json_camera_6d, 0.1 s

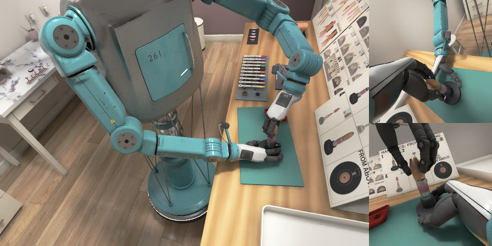R 301 87 836, 68 -14 72, 71 34 -61, 67, tips 17 14 125, 22 91 128, 5 101 126. L 297 17 757, 16 68 72, 66 -61 43, 31, tips 15 -24 124, 24 -69 125, 6 -70 125. Base. Camera 719, -14 -69 -71
{"right": {"position": [0.301, 0.087, 0.836], "rotation": [0.163, -0.929, -0.333, 0.710, 0.344, -0.614], "gripper": 0.067, "thumb": [0.017, 0.014, 0.125], "index": [0.022, 0.091, 0.128], "middle": [0.005, 0.101, 0.126]}, "left": {"position": [0.297, 0.017, 0.757], "rotation": [-0.733, -0.409, 0.543, 0.662, -0.612, 0.433], "gripper": 0.031, "thumb": [0.015, -0.024, 0.124], "index": [0.024, -0.069, 0.125], "middle": [0.006, -0.070, 0.125]}, "base": [0.000, 0.000, 0.000]}

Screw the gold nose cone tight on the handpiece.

{"right": {"position": [0.301, 0.088, 0.836], "rotation": [0.173, -0.925, -0.338, 0.713, 0.354, -0.605], "gripper": 0.052, "thumb": [0.020, 0.043, 0.118], "index": [0.018, 0.082, 0.128], "middle": [0.007, 0.079, 0.125]}, "left": {"position": [0.295, 0.018, 0.756], "rotation": [-0.946, -0.114, 0.303, 0.289, -0.719, 0.632], "gripper": 0.030, "thumb": [0.015, -0.024, 0.124], "index": [0.024, -0.070, 0.125], "middle": [0.006, -0.069, 0.125]}, "base": [0.000, 0.000, 0.000]}
